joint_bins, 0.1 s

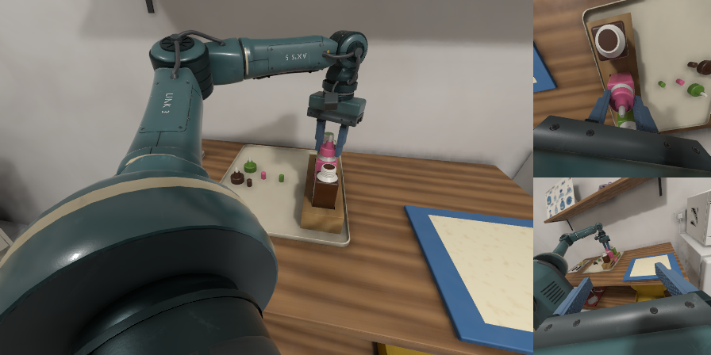R joints 18 38 40 123 -59 91 -19, 336 -281 266, 36 93 -7, 93 -37 -7, 110. L joints -39 115 43 86 -71 93 -142, 446 456 147, -1 1 -100, -43 90 1, 39. Torso joints 237. Base. Head 61 34. Camera 71 78 404, 40 73 -56, 88 -48 0

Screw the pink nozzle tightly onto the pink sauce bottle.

128 128 128 128 128 128 128 255 128 128 128 128 128 128 122 82 128 128 128 128 128 128
